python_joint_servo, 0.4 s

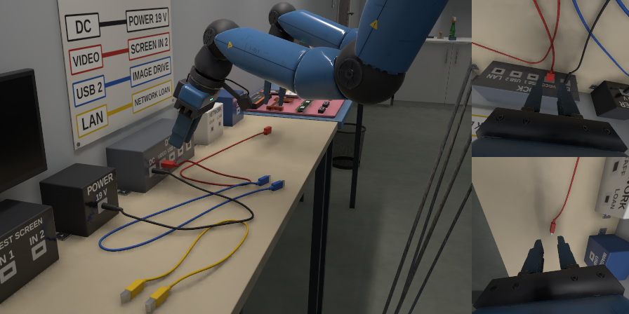R joints 28 14 92 1 -100 53, 488 -431 99, 10 -4 -99, 98 15 9, 30. L joints -30 17 83 -12 -78 29, 579 -15 99, 43 -1 -90, 1 100 0, 31. Torso joints 801. Base. Camera 164 863 389, 30 -90 -33, -95 -32 0
right.servo_j([0.491, 0.239, 1.603, 0.011, -1.738, 0.932])
right.gripper.move(0.030)
left.servo_j([-0.518, 0.304, 1.445, -0.216, -1.357, 0.515])
left.gripper.move(0.031)
torso.move(0.801)
base.move(0.000, 0.000, 0.000)

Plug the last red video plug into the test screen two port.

right.servo_j([0.500, 0.316, 1.455, -0.002, -1.742, 1.236])
